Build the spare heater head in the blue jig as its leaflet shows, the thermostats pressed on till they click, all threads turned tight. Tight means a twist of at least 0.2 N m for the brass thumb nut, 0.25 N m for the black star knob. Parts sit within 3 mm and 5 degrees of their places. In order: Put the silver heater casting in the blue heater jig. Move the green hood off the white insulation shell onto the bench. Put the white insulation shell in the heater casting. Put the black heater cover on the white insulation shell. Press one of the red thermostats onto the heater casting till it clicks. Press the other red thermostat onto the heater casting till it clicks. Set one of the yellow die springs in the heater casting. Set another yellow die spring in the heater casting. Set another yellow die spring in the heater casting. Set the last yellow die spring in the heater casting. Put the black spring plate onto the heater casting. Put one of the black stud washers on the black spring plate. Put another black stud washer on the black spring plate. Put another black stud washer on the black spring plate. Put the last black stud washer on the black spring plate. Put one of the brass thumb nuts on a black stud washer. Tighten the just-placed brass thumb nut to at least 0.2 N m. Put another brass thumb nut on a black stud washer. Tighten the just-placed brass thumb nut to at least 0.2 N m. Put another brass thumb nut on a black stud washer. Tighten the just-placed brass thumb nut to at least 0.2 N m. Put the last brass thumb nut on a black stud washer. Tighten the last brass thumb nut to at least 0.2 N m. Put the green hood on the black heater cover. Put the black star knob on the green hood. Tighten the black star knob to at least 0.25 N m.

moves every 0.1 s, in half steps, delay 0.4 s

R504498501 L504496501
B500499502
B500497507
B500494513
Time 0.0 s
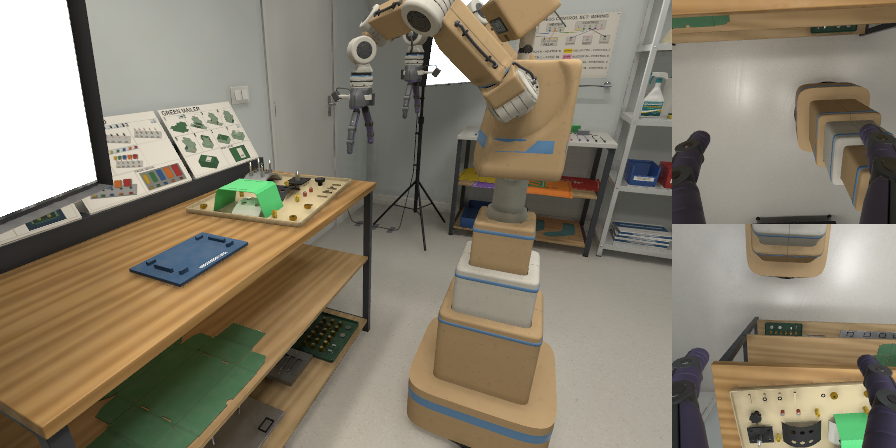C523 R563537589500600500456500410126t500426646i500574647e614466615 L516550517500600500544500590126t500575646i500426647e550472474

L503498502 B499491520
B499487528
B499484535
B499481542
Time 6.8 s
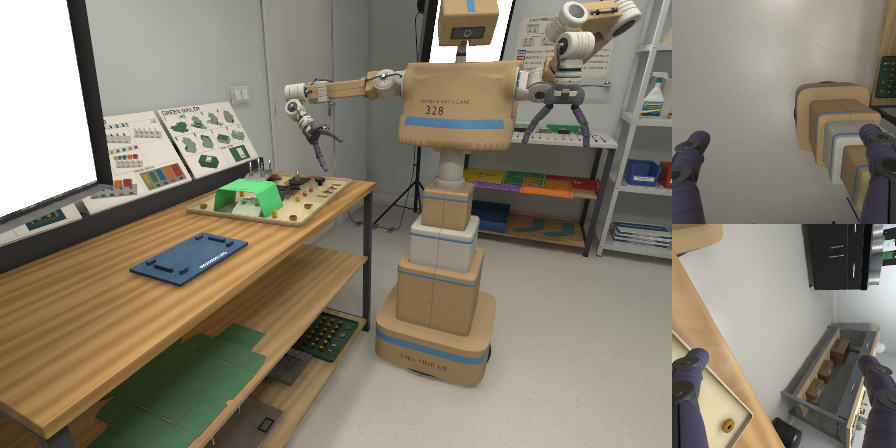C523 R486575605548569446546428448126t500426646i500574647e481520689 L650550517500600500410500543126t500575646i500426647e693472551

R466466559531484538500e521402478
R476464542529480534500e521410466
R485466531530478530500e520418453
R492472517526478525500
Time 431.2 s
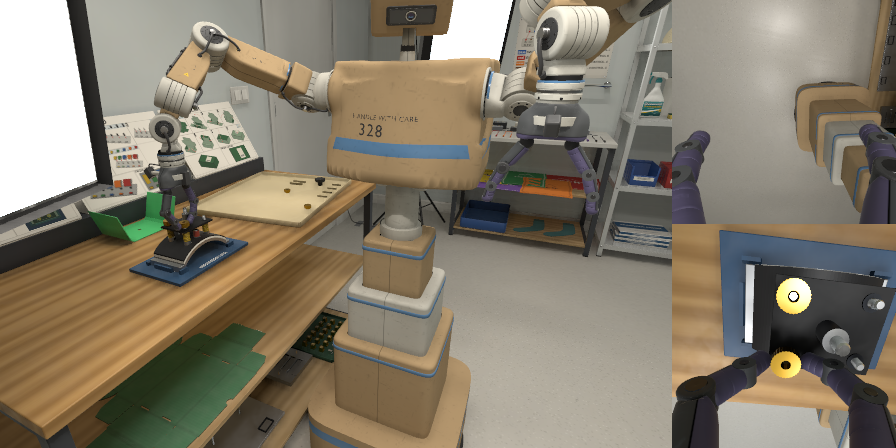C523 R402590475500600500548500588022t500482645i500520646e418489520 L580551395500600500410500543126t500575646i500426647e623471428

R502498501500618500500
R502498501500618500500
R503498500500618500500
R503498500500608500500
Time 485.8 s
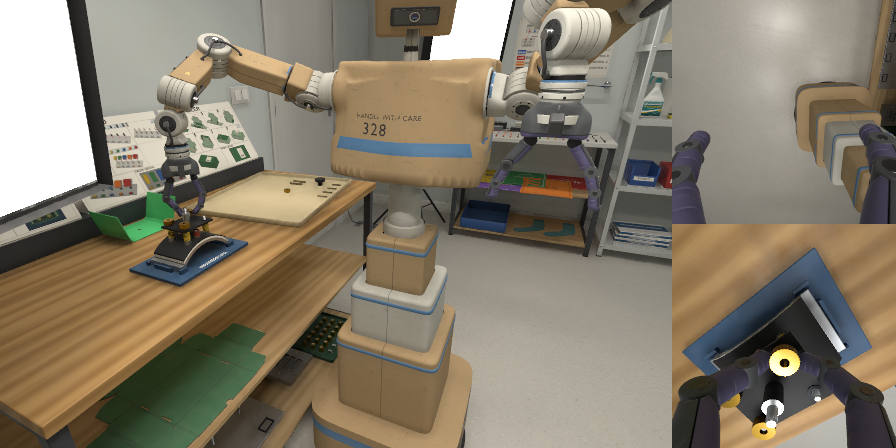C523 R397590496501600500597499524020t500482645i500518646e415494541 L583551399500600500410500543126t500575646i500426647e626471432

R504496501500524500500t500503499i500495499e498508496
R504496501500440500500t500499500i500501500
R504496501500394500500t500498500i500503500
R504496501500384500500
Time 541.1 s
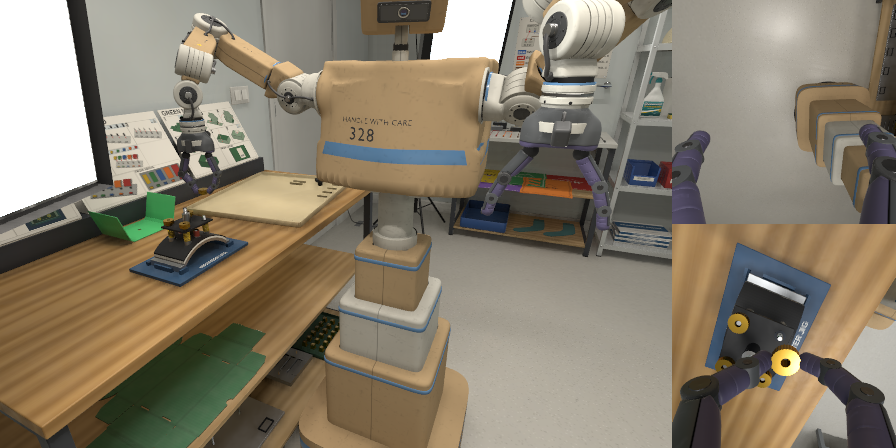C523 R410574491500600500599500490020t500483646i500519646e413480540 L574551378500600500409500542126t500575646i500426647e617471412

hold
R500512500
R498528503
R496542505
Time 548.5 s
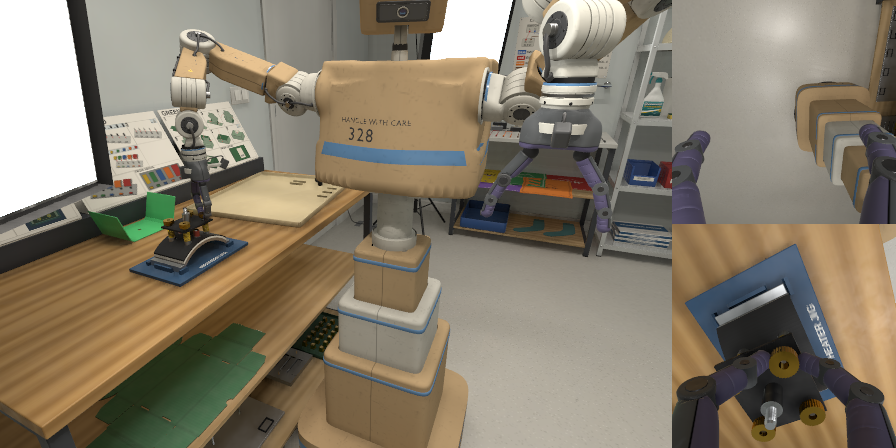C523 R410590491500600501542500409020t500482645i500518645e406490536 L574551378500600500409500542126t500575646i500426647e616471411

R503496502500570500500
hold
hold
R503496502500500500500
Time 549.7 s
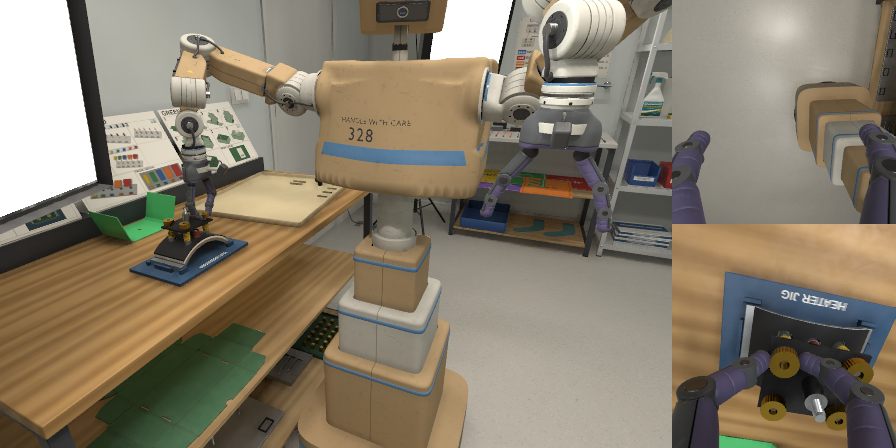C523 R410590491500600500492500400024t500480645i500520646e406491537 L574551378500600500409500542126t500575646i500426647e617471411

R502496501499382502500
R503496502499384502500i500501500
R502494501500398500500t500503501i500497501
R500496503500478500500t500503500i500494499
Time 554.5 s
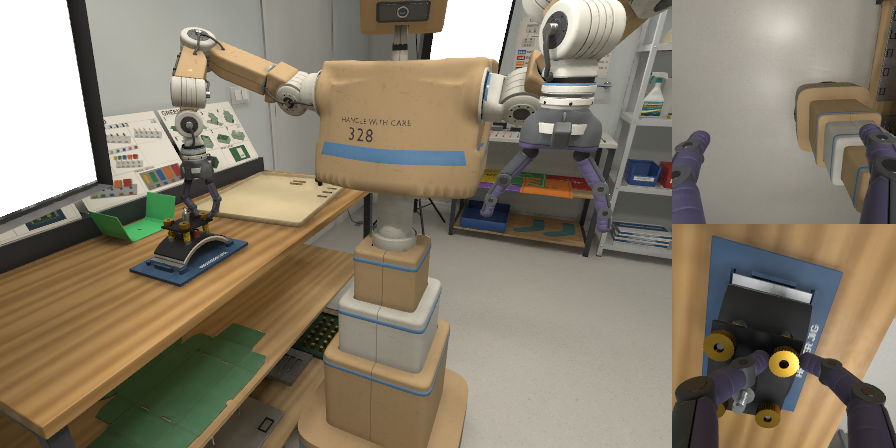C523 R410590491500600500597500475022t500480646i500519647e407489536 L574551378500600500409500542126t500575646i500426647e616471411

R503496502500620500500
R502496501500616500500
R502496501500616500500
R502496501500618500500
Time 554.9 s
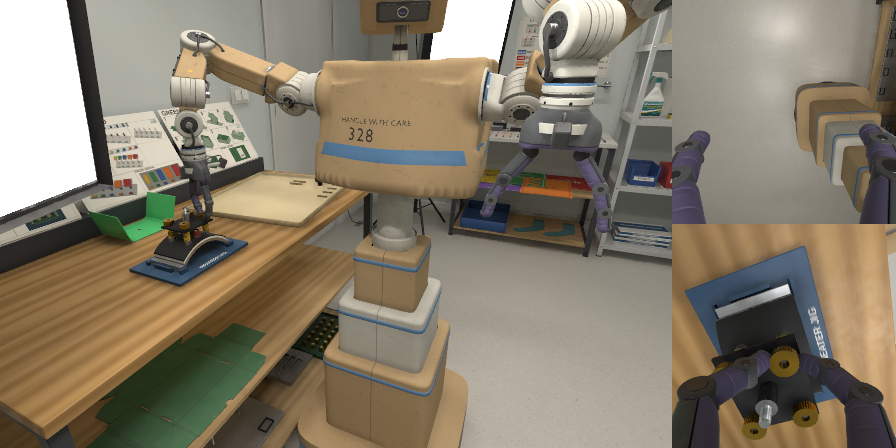C523 R410590491500600500542500409020t500482645i500518646e407491537 L574551378500600500409500542126t500575646i500426647e616471411

R503496502500610500500
R503496502500570500500
R502496501500528500500
hold
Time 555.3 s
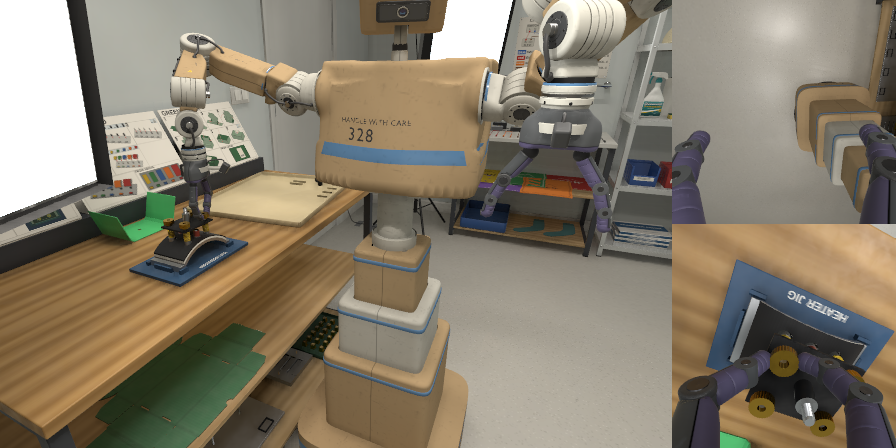C523 R410590491500600500462500408020t500482645i500518646e406492537 L574551378500600500409500542126t500575646i500426647e616471411

hold
hold
hold
hold
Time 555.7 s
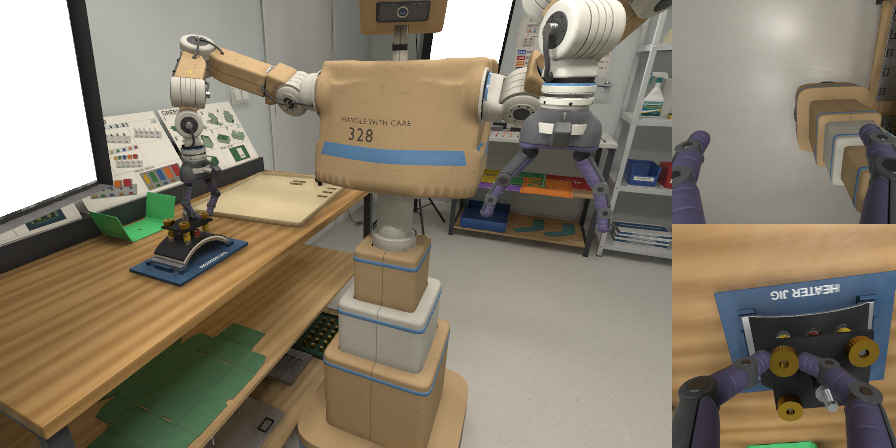C523 R410590491500600500443500418020t500482646i500518646e406492537 L574551378500600500409500542126t500575646i500426647e616471411

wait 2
R502496501499454502500t500506498i500491497
R502496501499408502500t500501500i500499500
R502496501500386500500t500498500i500502500
R502496501500386500500t500498500i500503500
R500496503500382500500
R503496502500384500500i500501500
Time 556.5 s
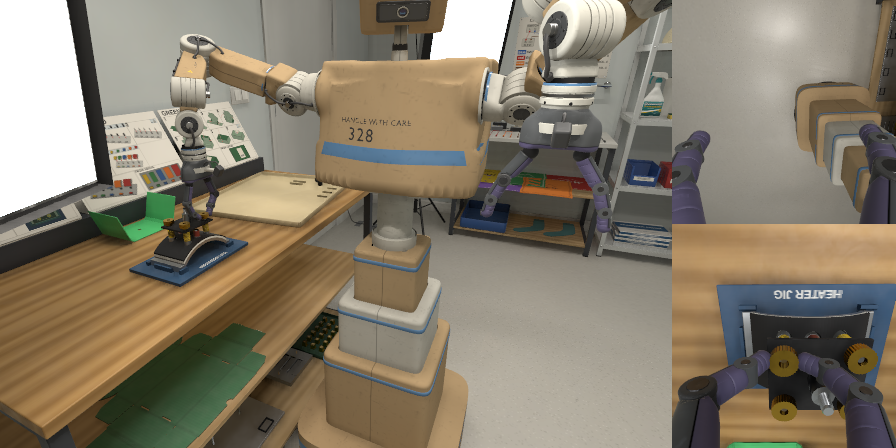C523 R409590491500600500472499404021t500481646i500518646e406492537 L574551378500600500409500542126t500575646i500426647e616471411

R503496502500384500500t500499500
R503496502500382500500i500501500
R502496501499384502500
R502496501499400502500t500504500i500497500
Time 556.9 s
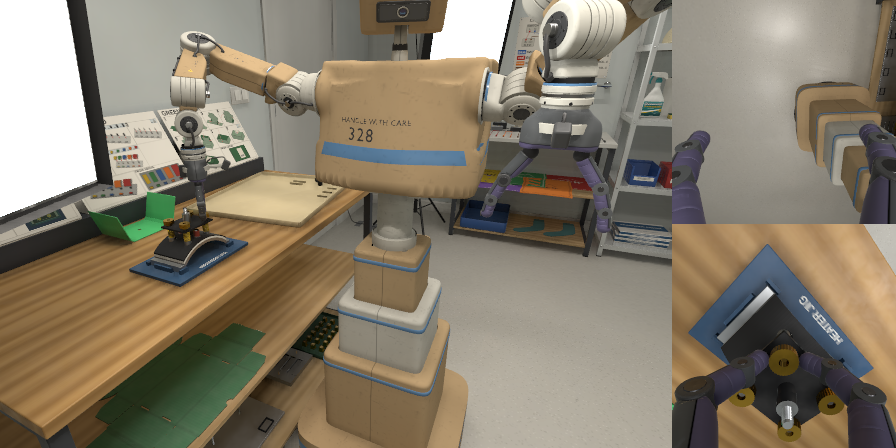C523 R410590491500600500560499420026t500479646i500521646e407490537 L574551378500600500409500542126t500575646i500426647e616471411

R500498503500478500500t500504499i500495499
R500498503500560500500t500503500i500497500
R502498501500608500500t500503499i500496499
R503496502500618500500t500507497i500489496
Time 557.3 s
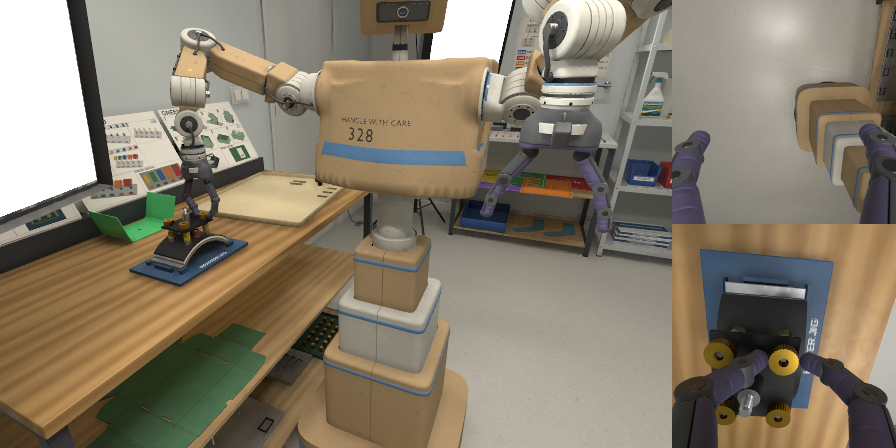C523 R410590491500600499598500480024t500480646i500520646e407489536 L574551378500600500409500542126t500575646i500426647e616471411

R503496502500614500500t500512495i500482493
R502498501500614500500
R502498501500618500500t500512496i500483494
R502496501500616500500
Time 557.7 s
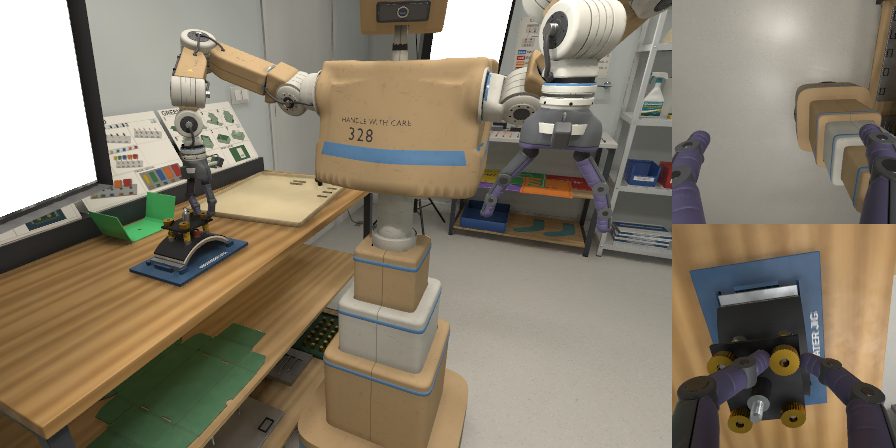C523 R409590491500600499560499420021t500481645i500519646e407490537 L574551378500600500409500542126t500575646i500426647e616471411

R502496501500616500500
R502496501500600500500t500509497i500487496
R502496501500526500500t500503499i500496499
R502496501500438500500t500499500i500501500
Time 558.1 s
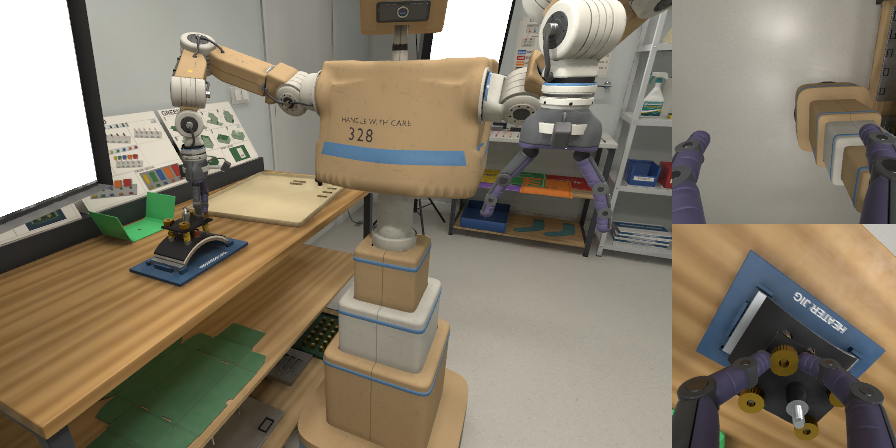C523 R409590491500600500491500400020t500481645i500518646e406492537 L574551378500600500409500542126t500575646i500426647e616471411

R502496501500392500500t500498500i500502500
R502498501500384500500
R503498502500384500500
R503498502500384500500
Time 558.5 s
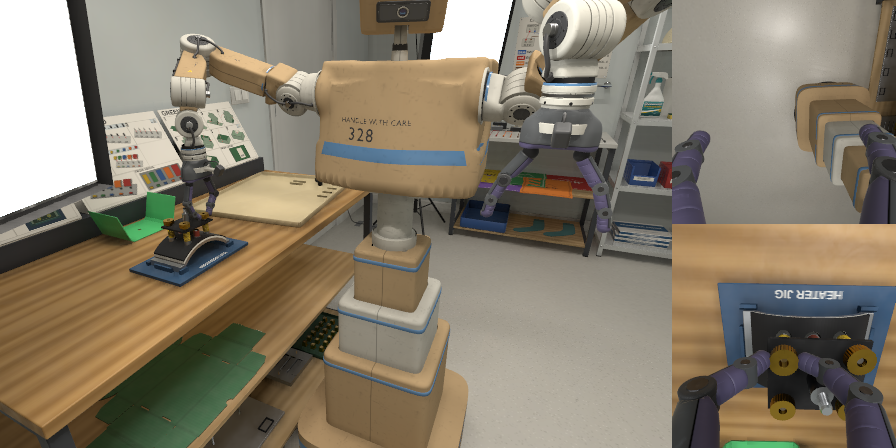C523 R409590491500600500481500402023t500480646i500519646e406492537 L574551378500600500409500542126t500575646i500426647e616471411

R502496501500386500500
R500496503500384500500
R502496501500382500500
R503496502499398502500t500503500i500501500
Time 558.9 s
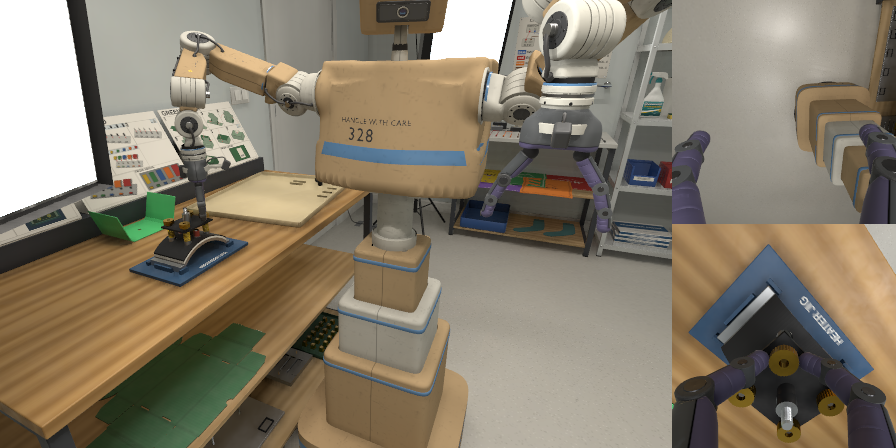C523 R410590491500600500551500414025t500479646i500520646e407490536 L574551378500600500409500542126t500575646i500426647e616471411

R502498504499476502500t500504499i500494499
R503498502500560500500t500509497i500487496
R502498501500606500500t500512495i500481493
R502496501500616500500
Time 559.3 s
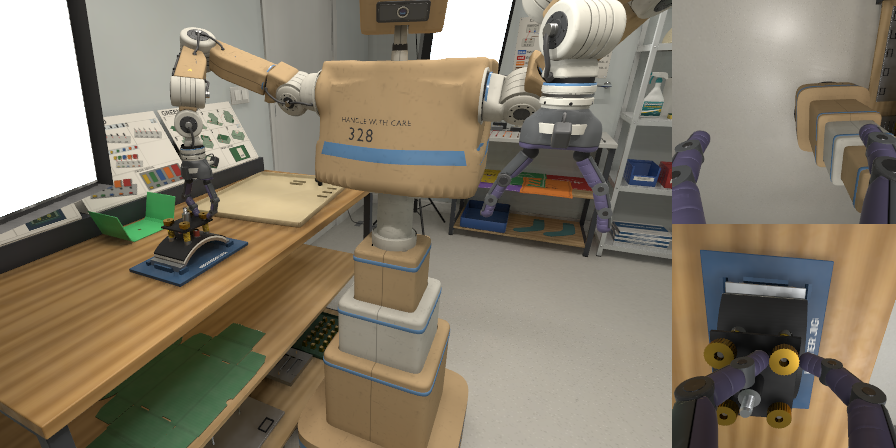C523 R409590491500600500597500476024t500479646i500521646e407488535 L574551378500600500409500542126t500575646i500426647e616471411

R502496501500618500500t500512496
R502496501500616500500i500483494
R502496501500618500500
R502496501500618500500
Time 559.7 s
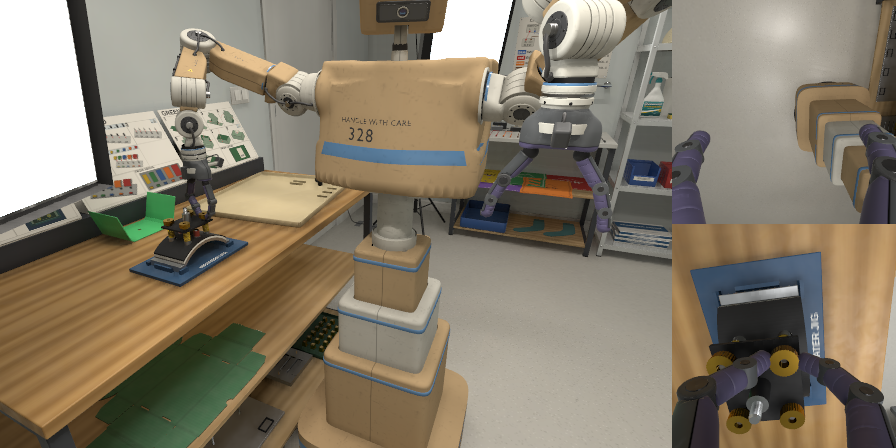C523 R409590491500600500560500420020t500481645i500518646e407490536 L574551378500600500409500542126t500575646i500426647e616471411

R502498501500616500500
R502498501499602502500t500509497i500487496
R502496501499522502500t500503499i500495499
R502496501500438500500t500499500i500501500
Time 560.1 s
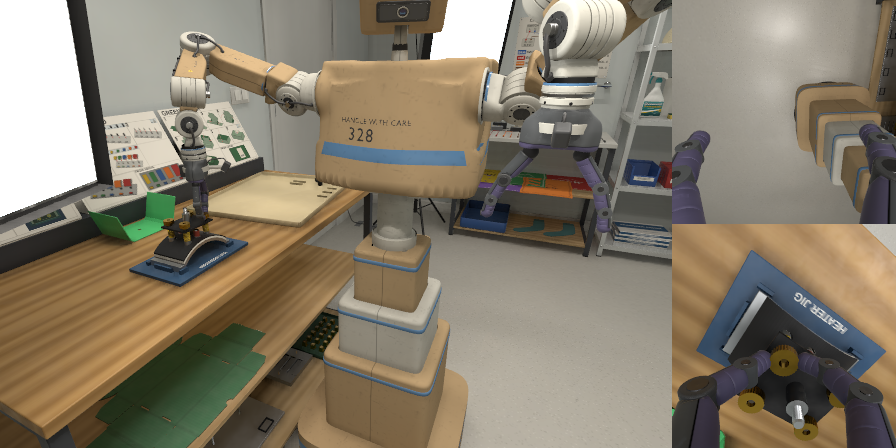C523 R409590491500600500480500402020t500481645i500518646e406491537 L574551378500600500409500542126t500575646i500426647e616471411

R502498501500392500500t500498500i500503500
R502498501500384500500
R503496502500386500500
R503496502500386500500
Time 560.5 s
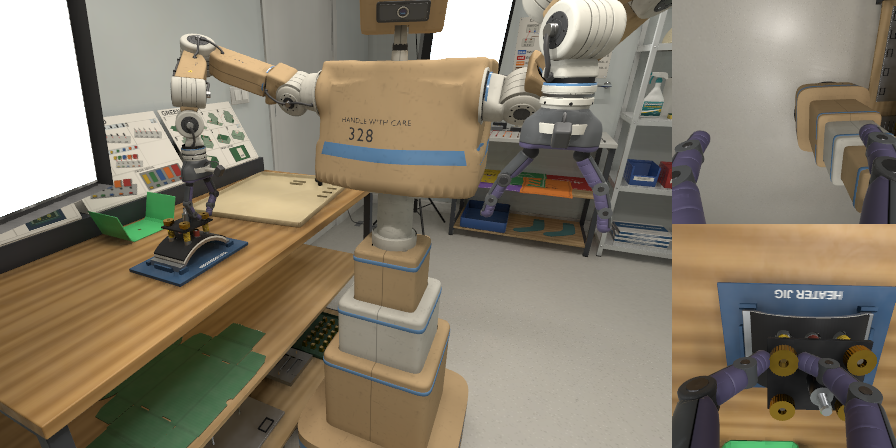C523 R409590491500600500481500402022t500480646i500519646e406492537 L574551378500600500409500542126t500575646i500426647e616471411

R503496502500382500500
R500498503500384500500
R500498503500386500500
R502496501500398500500t500503500i500497500
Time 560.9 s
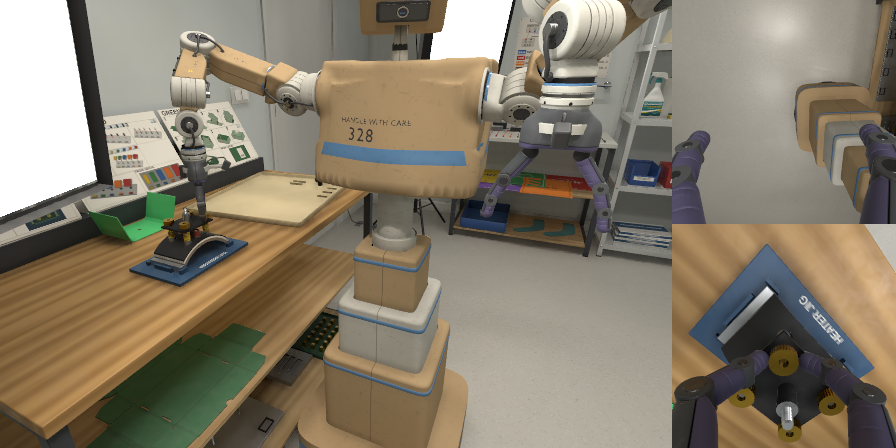C523 R410590490500600500551500414025t500479646i500521646e407490536 L574551378500600500409500542126t500575646i500426647e616471411

R503496502500476500500t500504499i500494498
R503498502500560500500t500503500i500497500
R502498501500606500500t500503499i500495499
R502496501500616500500t500508497i500489496
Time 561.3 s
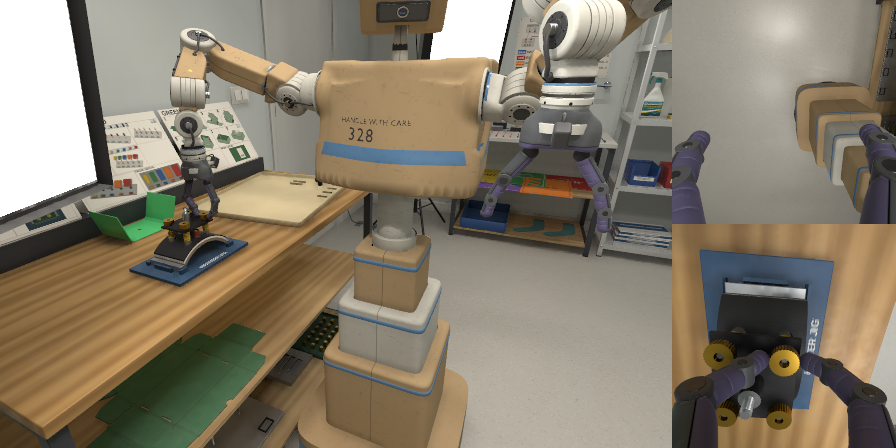C523 R409590491501600500598499480023t500480646i500520646e407489536 L574551378500600500409500542126t500575646i500426647e616471411

R502496501500614500500t500512495i500482493
R502498501500618500500
R503498502500616500500t500513496
R503496502500616500500t500512496
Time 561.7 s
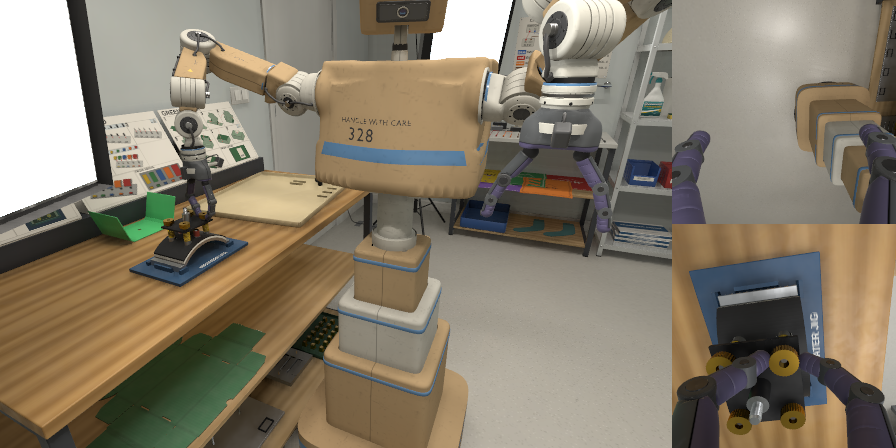C523 R409590491500600500560499420021t500481645i500518646e407490536 L574551378500600500409500542126t500575646i500426647e616471411

R502496501500614500500
R502496501500610500500
R502496501500572500500
R502496501500528500500
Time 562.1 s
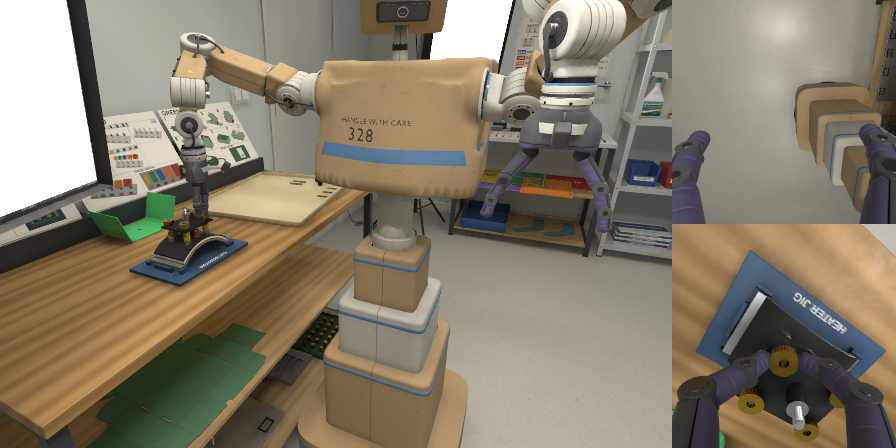C523 R409590491500600500492500400020t500482645i500518646e406492537 L574551378500600500409500542126t500575646i500426647e616471411

hold
hold
R502496501499454502500t500509497i500487496
R502496501499408502500t500503499i500496499
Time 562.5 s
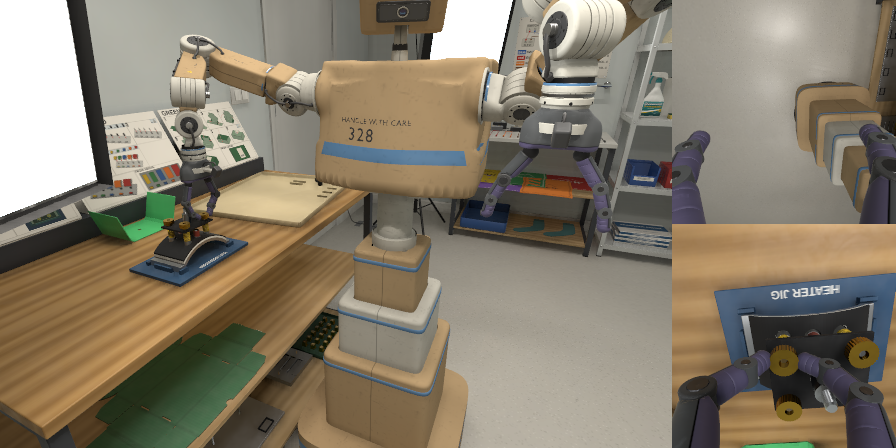C523 R409590491500600500443500418020t500481645i500518646e406493537 L574551378500600500409500542126t500575646i500426647e616471411

R502496501500386500500t500499500i500501500
R502498501500384500500t500498500i500502500
R503498502500382500500i500502500
R503496502499382502500
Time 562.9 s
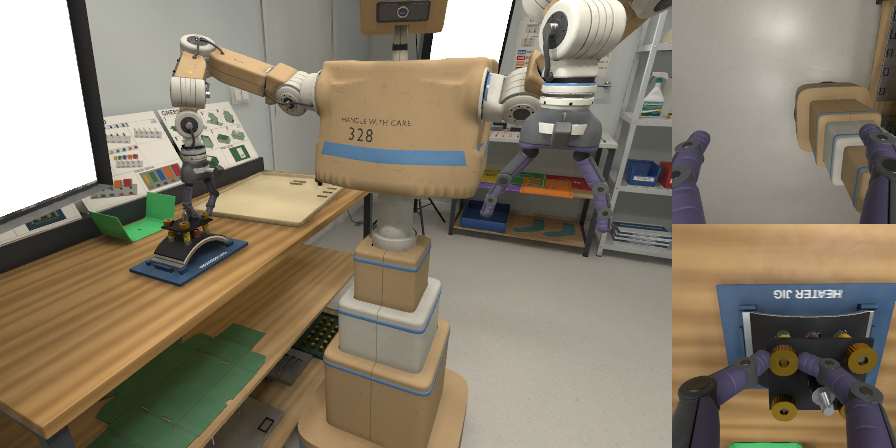C523 R409590491500600500471499404020t500481646i500518646e406492537 L574551378500600500409500542126t500575646i500426647e616471411

R503496502499384502500
R502498501502382501500
R502498501502384501500
R502496501500398500500t500503500i500497500
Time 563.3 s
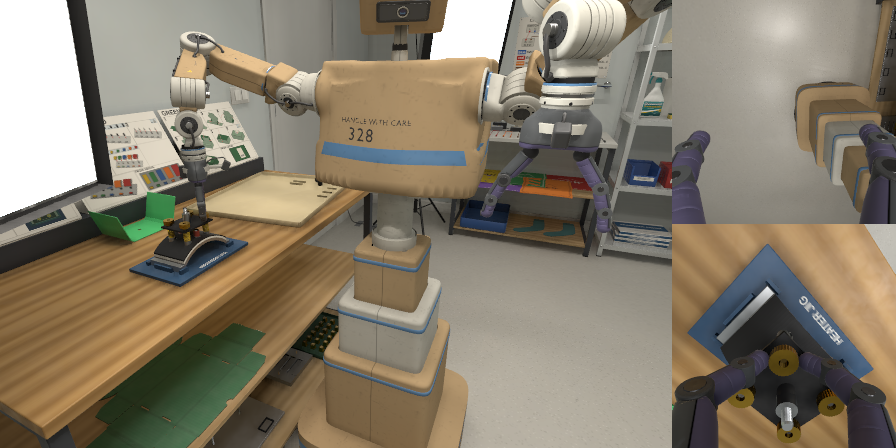C523 R409590491500600499560499420025t500479646i500520646e407491537 L574551378500600500409500542126t500575646i500426647e616471411

R502496504500476500500t500504499i500494499
R502496504500560500500t500509497i500487496
R503498502500606500500t500512495i500482493
R502498501500618500500
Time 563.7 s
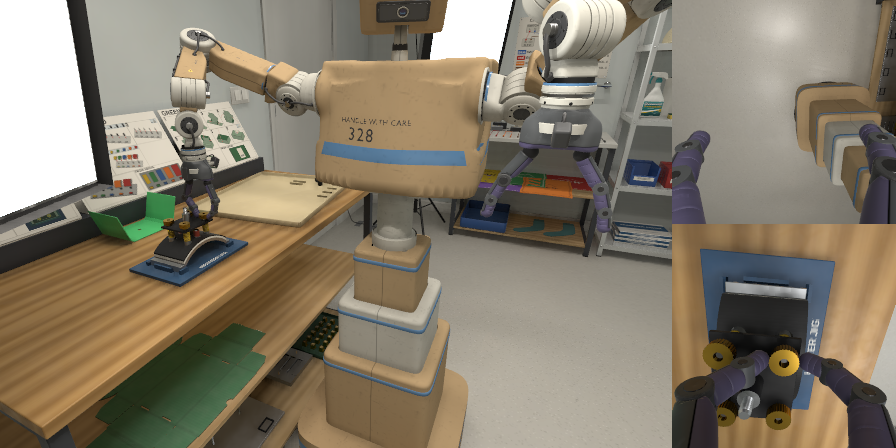C523 R409590490500600500598500481024t500480646i500520646e407489536 L574551378500600500409500542126t500575646i500426647e616471411

R502496501500618500500t500512496i500482493
R502496501500618500500
R502496501499616502500
R502496501500618500500
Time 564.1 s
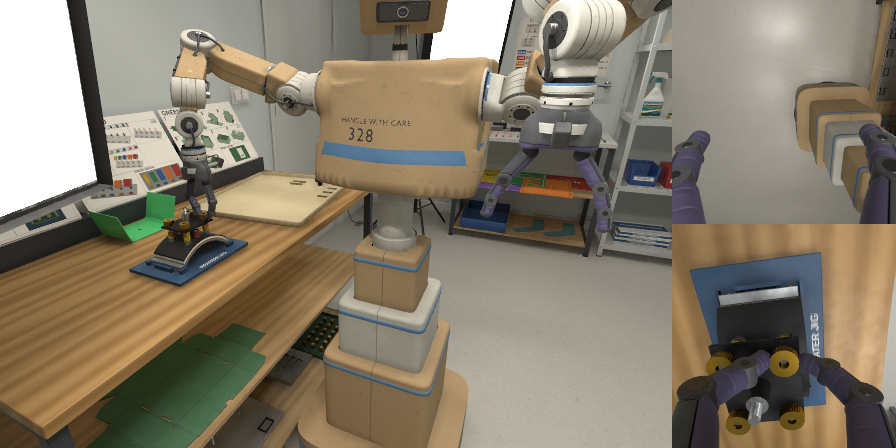C523 R410590491500600500561500420020t500482645i500518646e407490536 L574551378500600500409500542126t500575646i500426647e616471411

R502496501500616500500
R502498501500602500500t500509497i500487496
R502498501500526500500t500503499i500495499
R502496501500440500500t500499500i500501500
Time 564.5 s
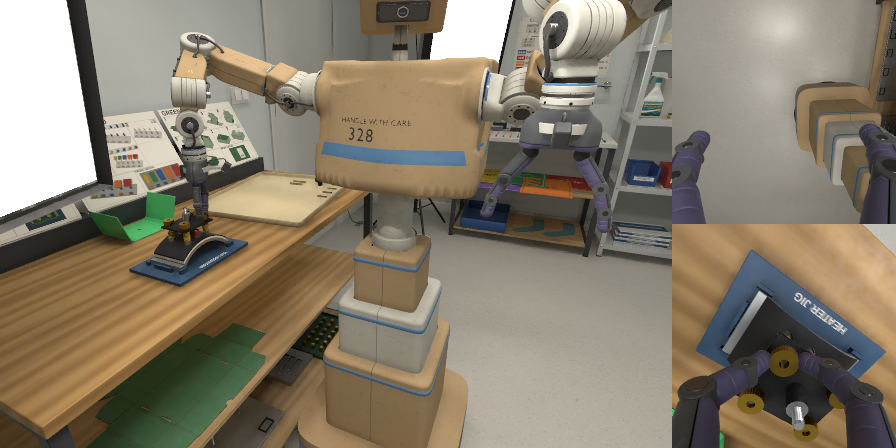C523 R410590491500600500482500402020t500481645i500518646e406492537 L574551378500600500409500542126t500575646i500426647e616471411

R502496501500394500500t500498500i500502500
R502498501500382500500
R500498503500384500500
R502496504500384500500
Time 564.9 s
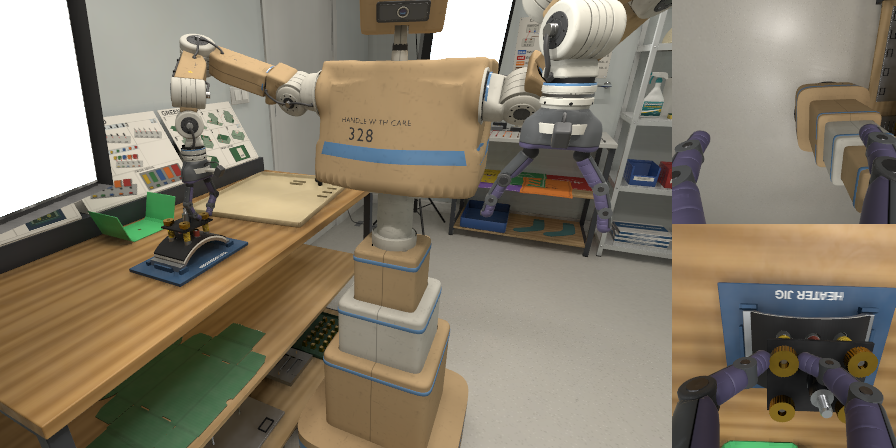C523 R410590491500600500481500402023t500480646i500519646e406492536 L574551378500600500409500542126t500575646i500426647e616471411

R503496502500384500500
R503496502500382500500
R502498501500384500500t500499500i500501500
R502496501500398500500t500503500i500497500
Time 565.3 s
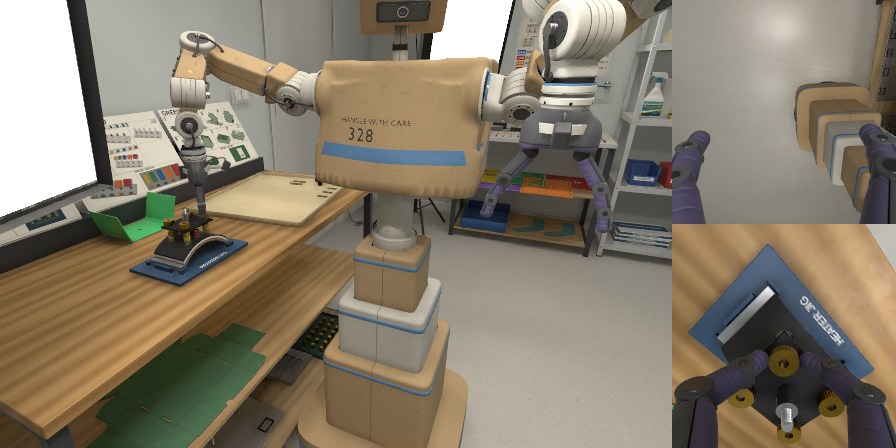C523 R409590491500600500560500420025t500479646i500521646e407490536 L574551378500600500409500542126t500575646i500426647e616471411

R502498501500474500500t500504499i500494499
R502496501499560502500t500509497i500487496
R502498501499606502500t500512495i500482493
R500498503500616500500
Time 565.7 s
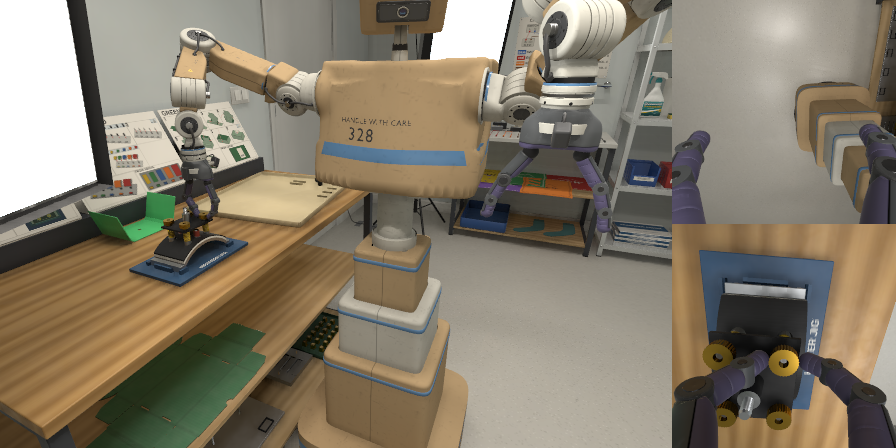C523 R410590491500600500598500480024t500480646i500520646e407489535 L574551378500600500409500542126t500575646i500426647e616471411

R503496502500618500500t500512496i500482493
R503496502500616500500
R502496501500618500500
R502496501500616500500
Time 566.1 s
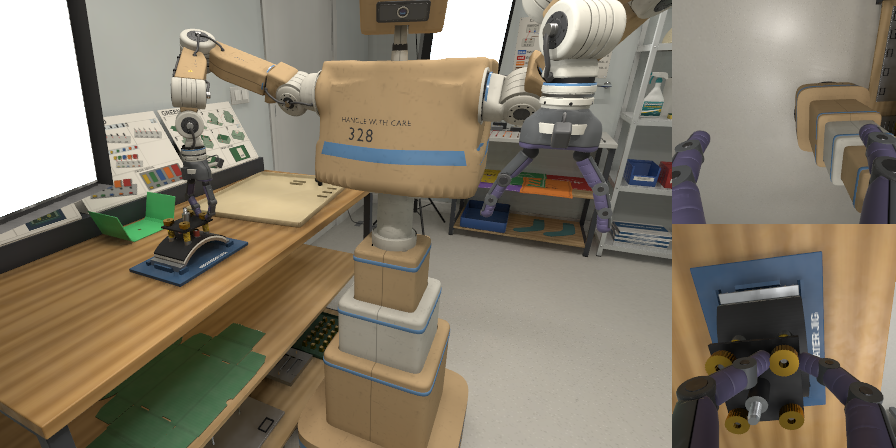C523 R409591491500600500561500420020t500482645i500518646e407490536 L574551378500600500409500542126t500575646i500426647e616471411

R503496502499618502500
R503496502499602502500t500509497i500487495
R502496501500522500500t500503499i500495499
R502496501500440500500t500499500i500501500
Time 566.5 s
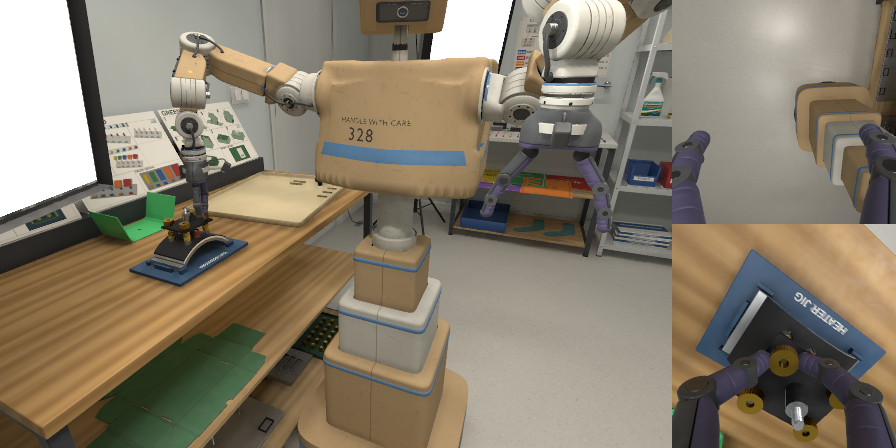C523 R409591491500600500492500400020t500481645i500518646e406491536 L574551378500600500409500542126t500575646i500426647e616471411

R502496501500394500500t500498500i500502500
R503498502500382500500
R502498501500382500500
R502496501500384500500
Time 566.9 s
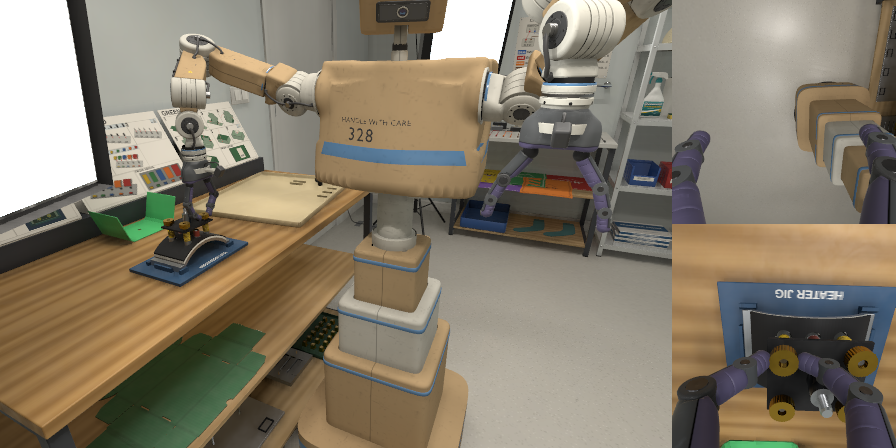C523 R409590491499600500481500402023t500480646i500519646e406492536 L574551378500600500409500542126t500575646i500426647e616471411

R502496501500384500500
R503496502500386500500
R503498502500384500500
R502498501500400500500t500503501i500497501
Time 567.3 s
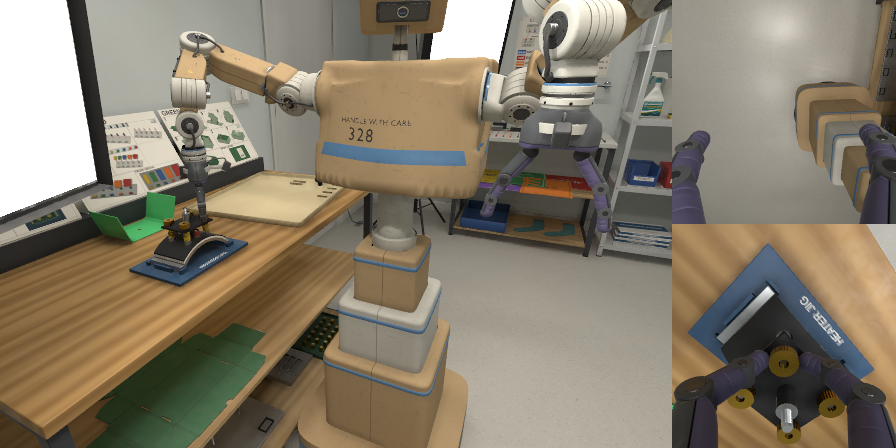C523 R409591490500600500552500415025t500479646i500520646e406490536 L574551378500600500409500542126t500575646i500426647e616471411

R500496503500478500500t500504499i500494499
R500496503500560500500t500509497i500487496
R503498502500606500500t500512495i500481492
R502498501500614500500
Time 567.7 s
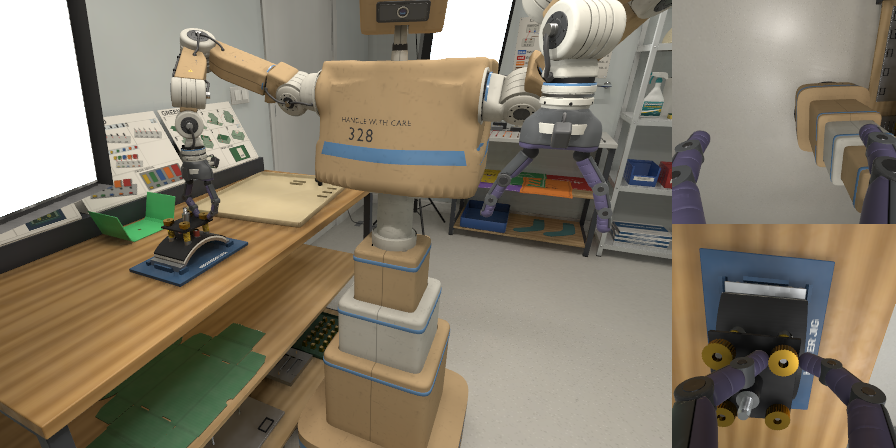C523 R410591490500600500597500476024t500479646i500520646e407489535 L574551378500600500409500542126t500575646i500426647e616471411

R502496501500614500500t500512496i500481493
R502496501500616500500
R503496502500616500500
R502496501500618500500
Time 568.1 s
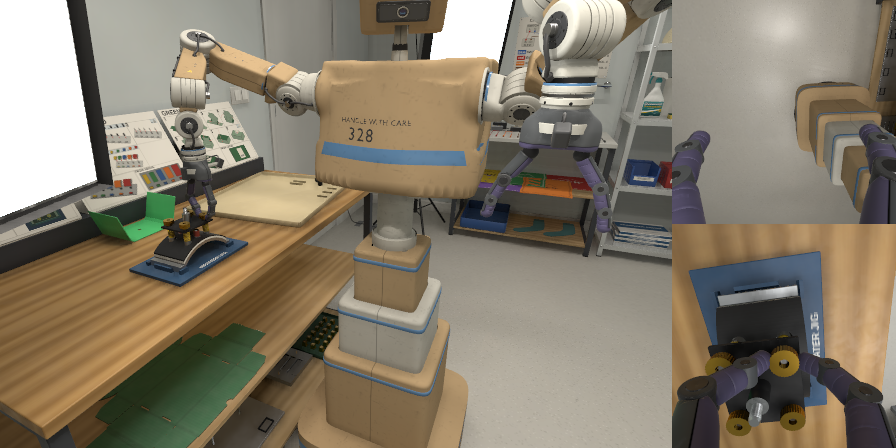C523 R409591491500600500568500427020t500481645i500518646e407490536 L574551378500600500409500542126t500575646i500426647e616471411

R502498501500616500500
R502498501500610500500
R503496502499572502500
hold
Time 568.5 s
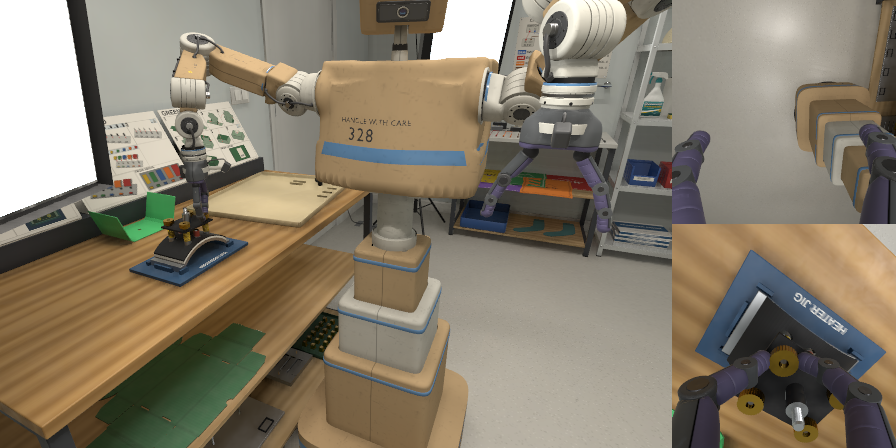C523 R409591491500600500482500402019t500481646i500517646e406492537 L574551378500600500409500542126t500575646i500426647e616471411

hold
Rt500511496i500483493
R502496501500492500500t500509497i500487495
R502496501500454500500t500503499i500496499
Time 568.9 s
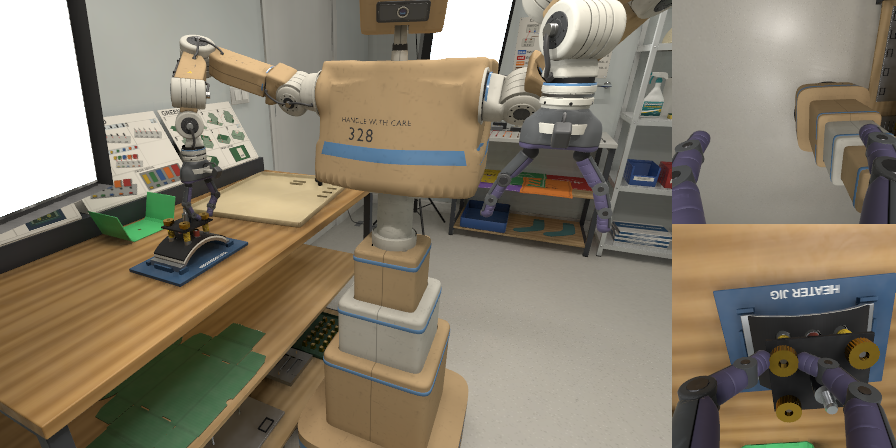C523 R409591491499600500443499418019t500481646i500518646e406493537 L574551378500600500409500542126t500575646i500426647e616471411

R502496501502412501500t500499500i500501500
R502496501502388501500t500497500i500503500
R503498502502384501500
R503498502500386500500
